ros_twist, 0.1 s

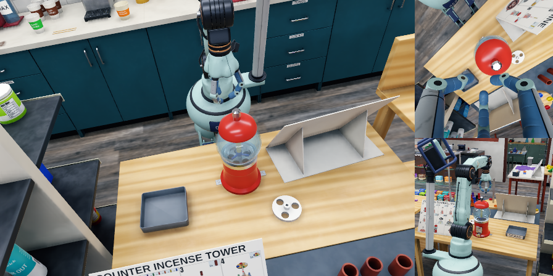R 386 -38 411, -1 -1 -100, 93 37 -2, 32, tips 0 -29 144, 19 10 143, -18 10 143. Base. Camera 1082 -134 939, -71 3 -70, 16 98 -12

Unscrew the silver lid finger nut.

twist: {linear: {x: 0.025, y: 0.098, z: -0.027}, angular: {x: -0.03, y: 0.02, z: -0.52}}
gripper: {position: 0.053}
thumb: {thumb_x: 0.000, thumb_y: 0.000, thumb_z: 0.000}
index: {index_x: 0.000, index_y: 0.000, index_z: 0.000}
middle: {middle_x: 0.000, middle_y: 0.000, middle_z: 0.000}
cmd_vel: {linear: {x: 0.000, y: 0.000}, angular: {z: 0.00}}
